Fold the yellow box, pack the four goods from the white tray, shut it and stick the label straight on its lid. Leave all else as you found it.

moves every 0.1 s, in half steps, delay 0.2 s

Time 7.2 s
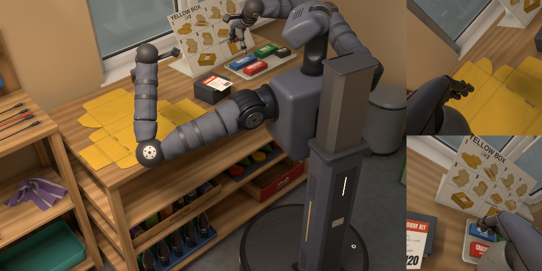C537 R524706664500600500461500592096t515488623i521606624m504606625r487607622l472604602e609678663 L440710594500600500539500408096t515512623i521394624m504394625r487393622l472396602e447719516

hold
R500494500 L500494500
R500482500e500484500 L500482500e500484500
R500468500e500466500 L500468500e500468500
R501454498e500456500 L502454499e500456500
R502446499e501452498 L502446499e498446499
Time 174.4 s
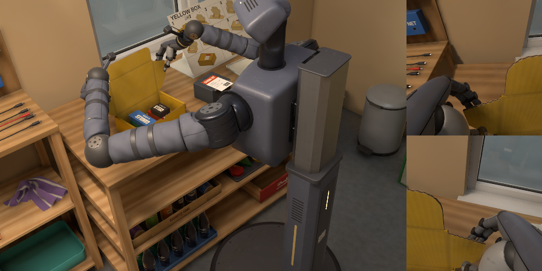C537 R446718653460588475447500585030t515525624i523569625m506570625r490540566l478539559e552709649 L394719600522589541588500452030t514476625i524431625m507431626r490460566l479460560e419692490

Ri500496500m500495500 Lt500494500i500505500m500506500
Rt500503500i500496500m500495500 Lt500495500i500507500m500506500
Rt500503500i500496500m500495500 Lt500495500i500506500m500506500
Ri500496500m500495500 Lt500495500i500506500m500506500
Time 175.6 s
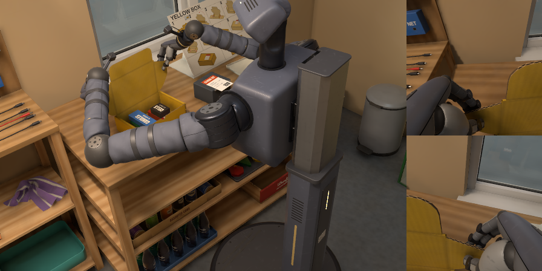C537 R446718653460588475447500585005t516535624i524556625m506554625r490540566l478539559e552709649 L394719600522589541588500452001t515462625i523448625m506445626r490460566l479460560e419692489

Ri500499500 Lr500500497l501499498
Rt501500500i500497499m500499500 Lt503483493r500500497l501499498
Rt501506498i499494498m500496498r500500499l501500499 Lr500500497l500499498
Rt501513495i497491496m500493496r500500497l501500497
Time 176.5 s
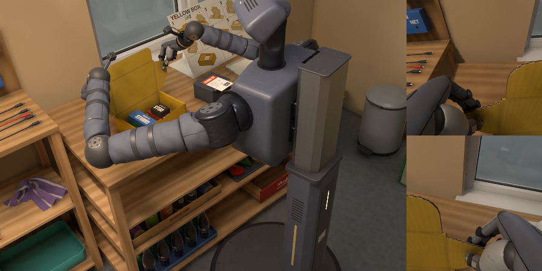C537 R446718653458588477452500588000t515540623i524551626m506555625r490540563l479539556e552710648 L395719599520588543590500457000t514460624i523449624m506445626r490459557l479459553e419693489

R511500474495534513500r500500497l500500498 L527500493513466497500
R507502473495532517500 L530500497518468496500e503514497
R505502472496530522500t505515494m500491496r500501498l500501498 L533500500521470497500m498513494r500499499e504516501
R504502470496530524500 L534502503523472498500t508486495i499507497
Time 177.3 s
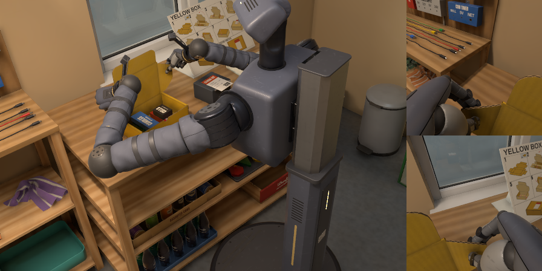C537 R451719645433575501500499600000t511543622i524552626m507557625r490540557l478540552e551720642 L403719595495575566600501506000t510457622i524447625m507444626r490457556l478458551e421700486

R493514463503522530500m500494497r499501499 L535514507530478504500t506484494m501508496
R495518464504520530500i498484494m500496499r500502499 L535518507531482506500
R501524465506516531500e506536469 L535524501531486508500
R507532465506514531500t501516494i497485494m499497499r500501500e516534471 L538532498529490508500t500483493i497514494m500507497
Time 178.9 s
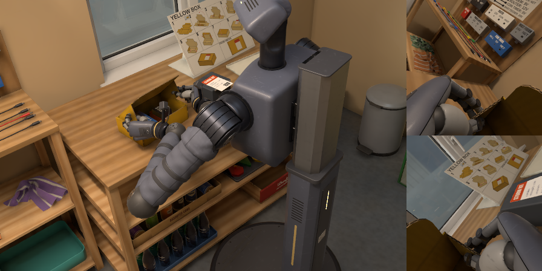C537 R459734628411518541542500591000t516539624i524553626m506553624r490543556l478542551e561747615 L421734588461518590592501540000t516461624i524447625m507446625r490457556l478458551e443734479

L499502502
hold
Ri495485493m500497499 Lt501485495i498509497m499507497
L501504502499504498500t500494498i499504499m499503499
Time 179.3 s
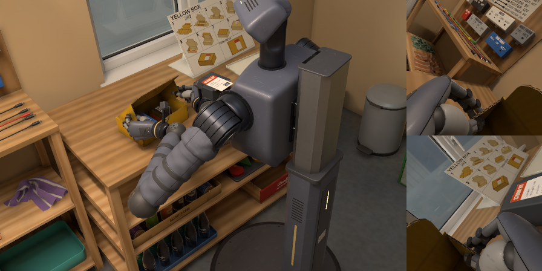C537 R459734628411518541542500591000t516539624i525553627m506553624r490543556l478542551e561747615 L421734588460517590591501541000t516461624i523447625m507447625r490457556l478458551e443735480

L501508502t500501500i500499500m500499500e506504493
L501508502497504497500t500502500i500498500m500498500e508506494
Lt500503500i500498500m500497500
Lt500504500i500497500m500497500
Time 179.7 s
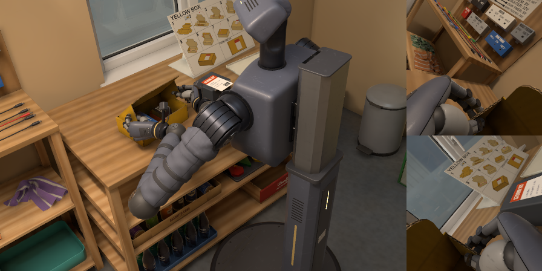C537 R459734627411518541542500591000t515539624i523553626m506553624r490543556l478542551e561747615 L421735588461518590592500540003t516463624i524445626m507445626r490457556l478458551e443735479

Lt500510500i501489499m500488499r500502503l501502502
Lt499517500i501480499m500481499r500503504l500501503
Lt499518500i499479500m500481500r500502506l500502505
Rt500516493i496484493m500498499 Li499488500r500501504
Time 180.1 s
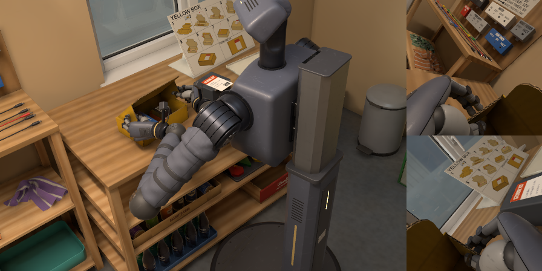C537 R459734628411518541542500591000t515539624i523553626m506553624r490543556l478542551e561747615 L421735588462519590592500539019t516470624i524436625m507436625r490458558l478459552e444735479

Lt500506500l500500503
Lr500500502l501500502
Lr500500502
Lr500500502l500500501
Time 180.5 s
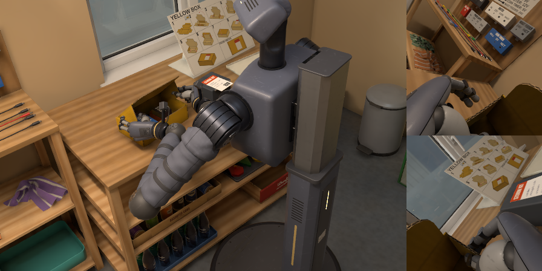C537 R459734628411518541541500591000t515539623i518553626m506553624r490543556l478542551e561747615 L421735588462519590592500539050t515486624i524420625m507421625r490460563l478460558e444735479

Rt499516494 Lr500500502l500500501
hold
L502502499500502500500e510508494
L510502484502512501500l501501501e514504462
L519502468502526501500e512486424
Rt498517494m500499500 L516500457502534501500e505468404
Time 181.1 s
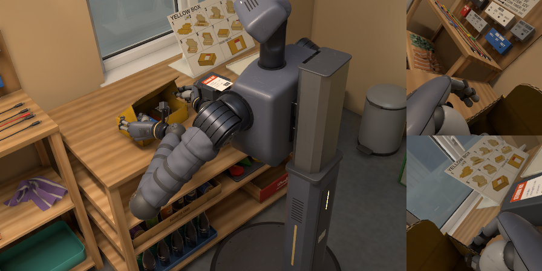C537 R459734628410518541541500591000t515539624i518553626m506553624r490543556l478542551e561747615 L421735588463519591592500538051t515486624i524420625m507421625r490460566l478460559e445736478

L508500454500536500500e501454403
L485498455494534500500m499500500e493436407
L458494454488534499500e487420414
L450486462483530502500e480416435
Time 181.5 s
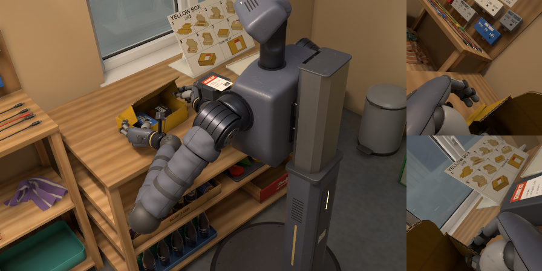C537 R459734627410518541541500591000t514539624i518553626m506553625r490543556l478542551e561748615 L425735580484519597599500516051t515486624i524420625m507421625r490460566l479461560e446730460

L453478475480526505500e473420462
L460466494475520508500e467428485
L465460507470516511500e460434504
L470458513470514513500
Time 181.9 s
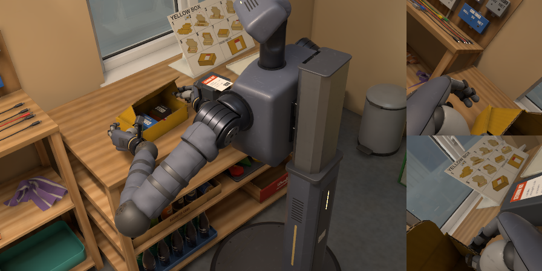C537 R459734627411518541542500591000t514539624i518553626m506553625r490543556l478542551e561747615 L417733572505530595600502494051t515486624i524420625m506421625r490460566l479461560e441713446

Rt498516494 L470458513470514513500
L476458512468514512500
L481458516468514512500
L489458518468514510500
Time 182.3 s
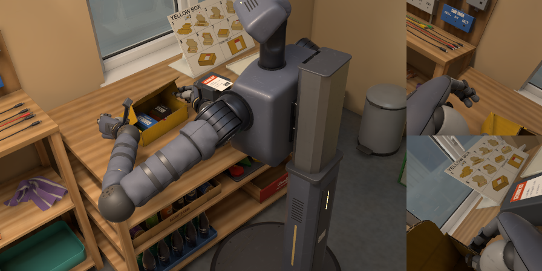C537 R459734627411518541542500591000t513539624i518553626m506553625r490543556l478542551e561748615 L410724573512551585598509481051t515486624i524420625m506421625r490460566l479461560e433700448

L498458522468516510500
L510460525470516513500
Rt497516493i502485494 L517462529470516513500
L521462530470514513500
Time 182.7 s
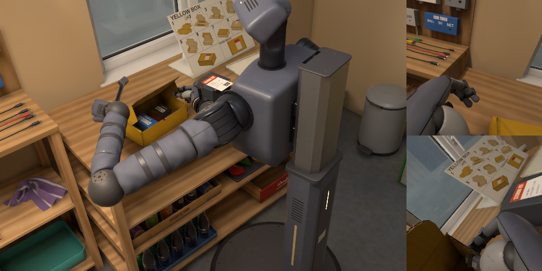C537 R459734627411518541542500591000t513539624i518553626m506553625r490543556l478542551e561748615 L408716577515570570594511468051t515486624i524420625m506421625r490460566l479461560e427693455

L523462529470514513500
Ri498489496 L527462532468514512500
L532464535468514512500e476468585
L546470547470514513500e479466594
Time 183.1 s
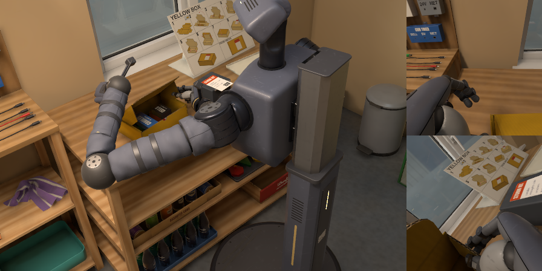C537 R459735628411519541542500591000t514538624i524552626m506553625r490543556l478542551e561748615 L412708582514585550589512455051t515486624i524420625m506421625r490460566l479461560e422689468

Ri498487495 L559478559470516513500e486464610
L569484568470514513500e493462620
Ri497489496 L572486571472514511500
L570492566477512510500e512460613
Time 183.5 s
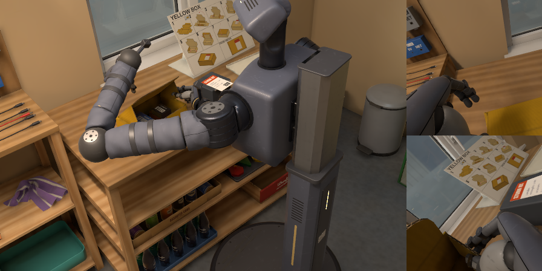C537 R459735628411519541541500591000t513539624i524553626m506554625r490543556l478542551e561747615 L420702589510595530583509445051t515486624i524420625m506421625r490460566l479461560e417682489

L564502562481508509500e521464601
Rt498516494i496488495m500499500 L558512561486506507500e526478592
L557520558489506503500e528494582
L555520558491506504500e532496577
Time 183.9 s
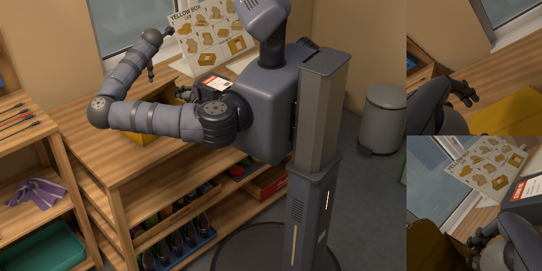C537 R459735628411519541541500591000t513539624i525553626m506554625r490543556l478542551e561747615 L437700605503600509576503435051t515486624i524420625m506421625r490460566l479461560e420674513

L554520555493504504500e535498573
Rt499516494i497486495 L535512538495502503500e525498548
L513506514e510498517
hold
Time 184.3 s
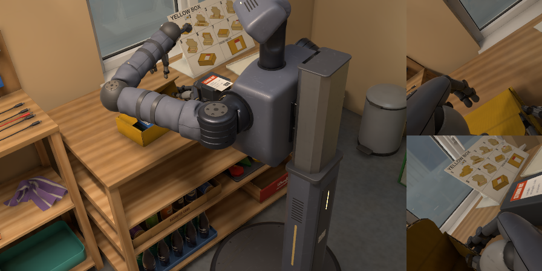C537 R458735628411519541541500591000t513539624i524553626m506554625r490543556l478542551e561748615 L449705617500600501573500432051t515486624i524420625m506421625r490460566l479461560e427673531

Rt499517493i496489495
hold
hold
L508508492502500501500
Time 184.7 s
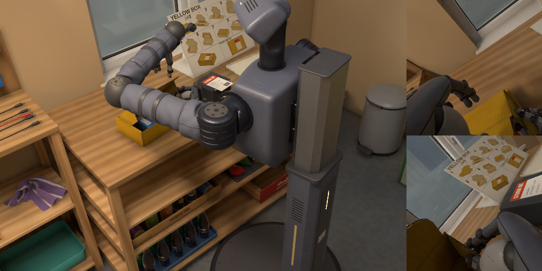C537 R459735628411519541541500591000t514538624i525552626m506553625r490543556l478542551e560748615 L451706619500600500573500432051t515486624i524420625m506421625r490460566l479461560e429672533

L517516482
L520522478503502503500
L520526480503502505500
Rt501518493i497489495 L517530484505500505500
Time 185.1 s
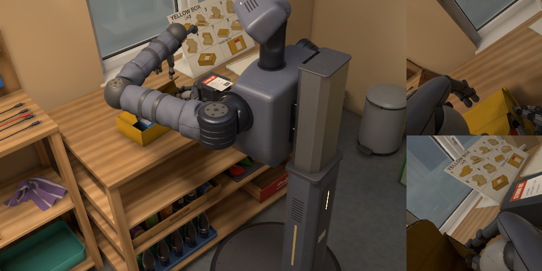C537 R459735628411519541541500591000t513538624i524551626m506553625r490543556l478542551e560748615 L453707617499600501573501432050t515486624i524420625m506421625r490460566l479461560e428673532

Rm500494496 L514532487507500506500t499503500
L511536488510500511500t499504500
L508540492511500513500t499504500
Rt503519493i498491496m500498499 L503542495518500519500
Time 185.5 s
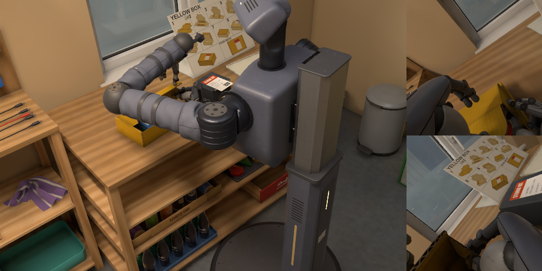C537 R459735628411519541541500591000t512537624i523550626m506551624r490543556l478542551e561748615 L456712614495600505573507432049t515484624i524420625m506421625r490460566l479461560e427677531

L501538498521500524500t499503500
L501526498514500516500e502510501
Rt504520493
hold
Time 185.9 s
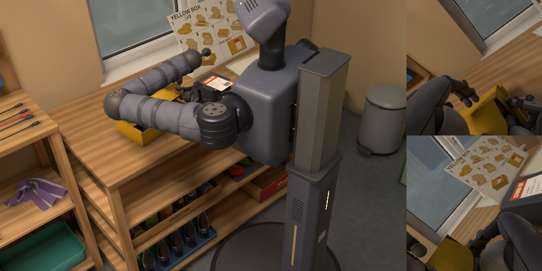C537 R458735628411519541541500591000t512536624i523550625m506550623r490543556l478542551e560748615 L456720613482597517571524434051t515486624i524420625m506421625r490460566l479461560e427682530

Lt500502501
Rt503515495i499494498m500499500 L498504499499500502500
Rt501505499i500498500
R503496497t500499500i500501500m500501500
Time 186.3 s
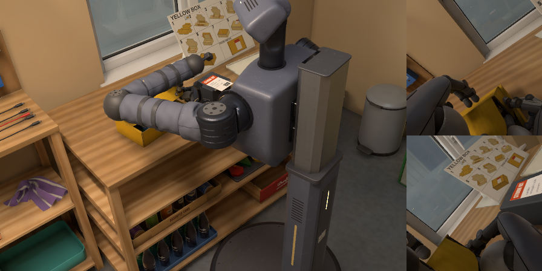C537 R458735628411519541541500591000t512536624i523550625m506550623r490543556l478542551e561748615 L457721613480596519570528434051t515487624i524420625m506421625r490460566l479461560e427681529

Rt500498500i500502501m500502500
Rt500497499i500505501m500504499
Rt500497500m500505500
Rt502490500i500520500m500513502r500498504l500498504 Lt500499500
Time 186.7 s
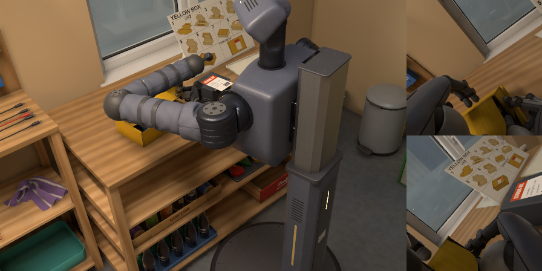C537 R459735627411519540541500591002t511534625i523551626m506551623r490543556l478542551e561748615 L457721613480596519570528434053t515488625i524420625m506421625r490460566l479461560e427681530

Rt503483500i500531497m500521502r500499504l500499503 Lt500498499
Rt503481500i500526498m500522502r500498506l501498505 Lt500497499
Rt501489500i501514499m500515501r500500504l501499503
Ri501503500m500507500r500500503 Lt500496500
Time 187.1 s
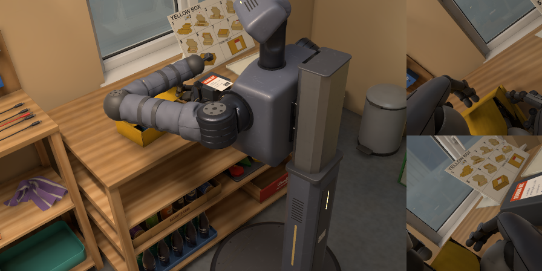C537 R459735627410519540541500591029t513523624i523569626m506566625r490541559l478540553e561748615 L457721613480596519570528434054t515489625i524420625m506421625r490460566l479461560e427681530

Rt500499500i501499500r500500502l500500502 Lt500495500
Rm500501500r500500502
Rr500500502l500500502 Lt500494500
hold
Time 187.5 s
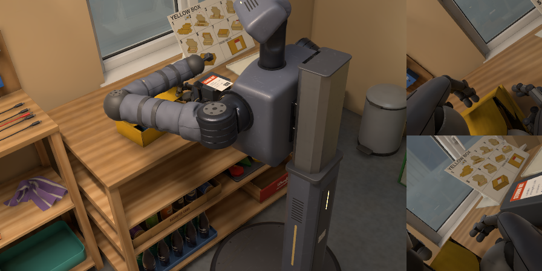C537 R459735627410519540541500591054t514512624i524582625m506581625r490541563l479539557e561748615 L457721613480596519570528434054t515489624i524420625m506421625r490460566l479461560e427681530

Rr500499501l501500501 Lt500494500
R502500499500498500500r500499501 Lt500494500
R514502495500484500500l500500501
R525502490500470500500
R532502488500464500500
R532502490500464500500
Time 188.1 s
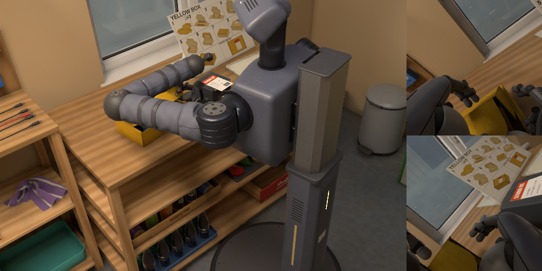C537 R460735626409519536536500593054t514512624i524581625m506581625r490540566l479539559e564747617 L457721613480596519570528434051t515486624i524420625m506421625r490460566l479461560e427681530

R531500500501464498500e584470534
R532496513500466492500e585466531
R533486531500468485500e579446546
R533478546501470480500
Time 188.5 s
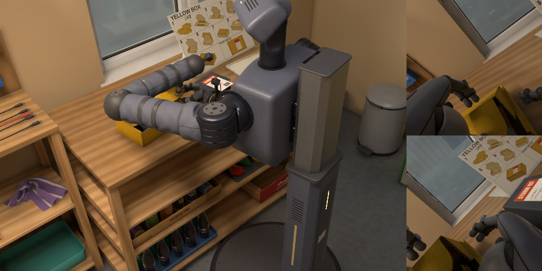C537 R466735624402520510510500599054t514512624i524581625m506581625r490540566l478539560e581742625 L457721613480596519570528434050t515485624i524420625m506421625r490460566l479461560e427681530

R525472548506472477500
R514472543510474478500
R500482533515474483500 L498502501t501497500
R490494524520474489500 Lt501498500
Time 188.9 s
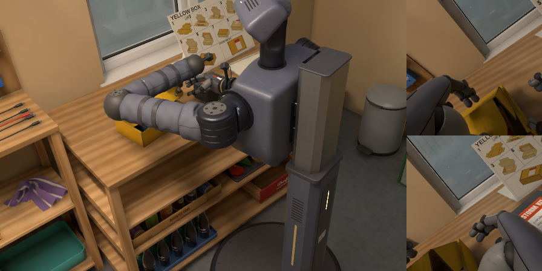C537 R473732630405531491490499599054t514512624i524581625m506581625r490540566l478539560e596726637 L457721613480596519570528434050t515485624i524420625m506421625r490460566l479461560e427681530

R484500521521474489500
R482500520523474490500
R482498520523474490500
R482498520523474490500
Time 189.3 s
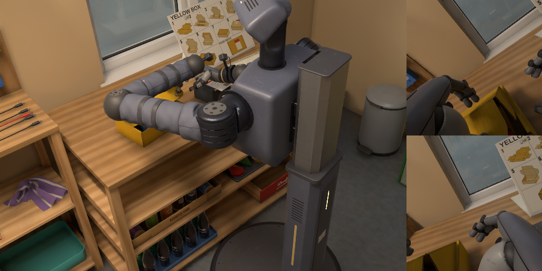C537 R472729636414545476467488594054t514512624i524581625m506581625r490540566l478539560e599714644 L457721613480596519570528434050t515485624i524420625m506421625r490460566l479461560e427681530

R482500520523474490500 Lt501498500
R483500518523472490500
R483500518523472490500
R483500518523474490500 Lt501499500
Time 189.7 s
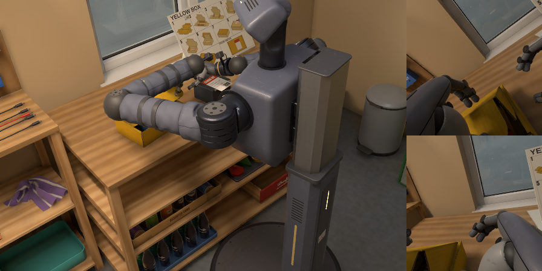C537 R469730640424557469448475582054t514512624i524581625m506581625r490540566l478539560e597706649 L457721613480596519570528434050t515485624i524420625m506421625r490460566l479461560e427681530

R481498516523474490500
R481498516523474490500
R481498516523474490500
R481500516523472490500e453412521
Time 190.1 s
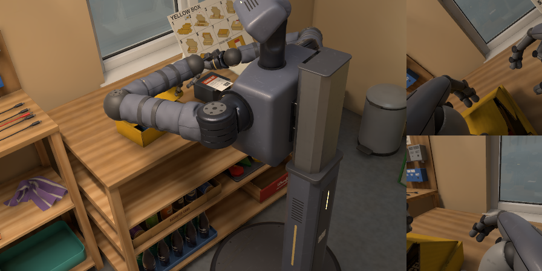C537 R466730644435568466431467564054t514512624i524581625m506581625r490540566l478539560e593696654 L456721613479596519570528434050t515486624i524420625m506421625r490460566l479461560e427681530

R481500516523472490500e444394518
R479500515523474490500
R474504512523474490500
R471506509523474490500
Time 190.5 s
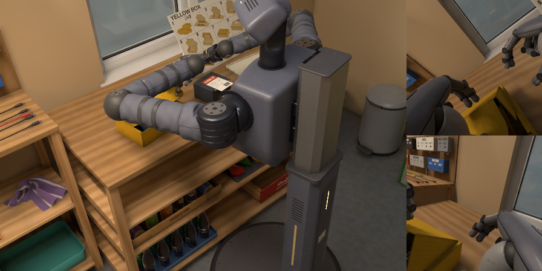C537 R462730647448579466417463542054t514512624i524581625m506581625r490540566l478539560e583678658 L456721613479596519570528434051t515486624i524420625m506421625r490460566l479461560e427681530

R466510503524474488500
R461514498526474488500
R456516495525474490500e416466474
R454518492523474490500e420482473
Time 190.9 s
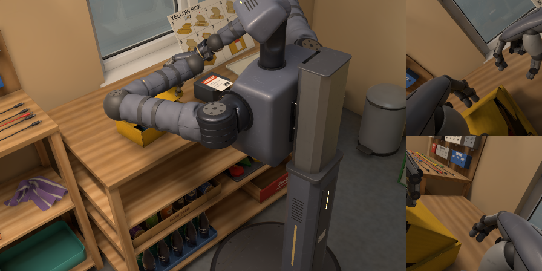C537 R456732649461588472408464518054t514512624i524581625m506581625r490540566l478539560e564657656 L456721613479596519570528434051t515486624i524420625m506421625r490460566l479461560e427681530

R453520490524474488500e423492471
R453518490523474490500e425498470
R453518490523474490500e431504470
R455520490523476490500e437512471
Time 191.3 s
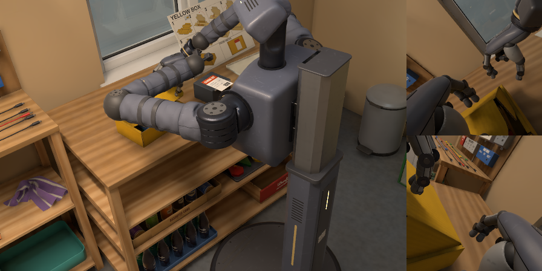C537 R447736648473595482404471493054t514512624i524581625m506581625r490540566l478539560e545652650 L457721613480596519570528434051t515486624i524420625m506421625r490460566l479461560e427681530

R463528490519480492500e450524479
R475540491512486495500e466534489
R489552495507492498500e484548504
R501556496e503550513
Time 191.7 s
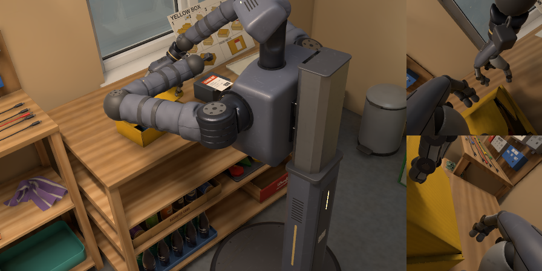C537 R438739646482598493406481473054t514512624i524581625m506581625r490540566l478539560e532654644 L456721613480596519570528434051t515486624i524420625m506421625r490460566l479461560e427681530

R512540493e512534516
R516516488e517510513
R511502490
Lt502497499
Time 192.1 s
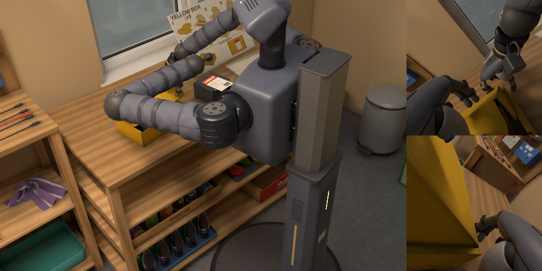C537 R437751645484599496407484467054t514512624i524581625m506581625r490540566l478539560e531663646 L457721613480596519570528434052t515487624i524420625m506421625r490460566l479461560e427681530

hold
hold
L498512501508498508500t501497500
L495524503513496514500
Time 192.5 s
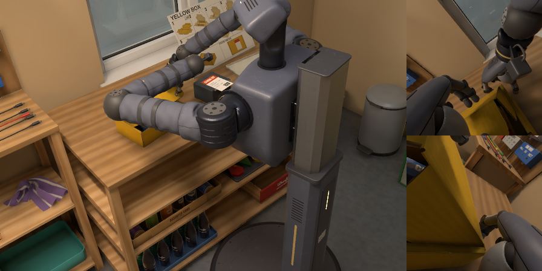C537 R439751644484599496407483468054t514512624i523582625m506581625r490540566l478539560e532663646 L456721613480596519570528434051t515487624i524420625m506421625r490460566l479461560e427681530

L492528506513498514500
L490528508510498511500t500496500
Ri501499501 L487524511501498502500t500495500
L481520516495500495500
